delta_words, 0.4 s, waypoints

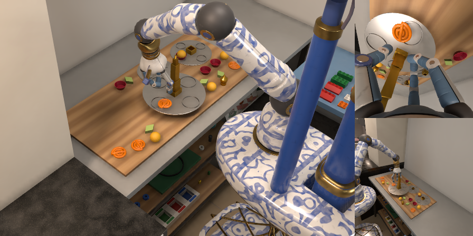R -30 1073 1251, 14 97 18, -74 -1 67, 34, tips 0 -56 147, 3 -9 142, -7 4 147. Base. Camera 1188, 3 71 71, 100 -4 0

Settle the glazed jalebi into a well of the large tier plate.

R right 15 up 4 near 21 tipnear 4 ccw 6 tipleft 3 open 27t500518500i530528505m474515500 B500500500
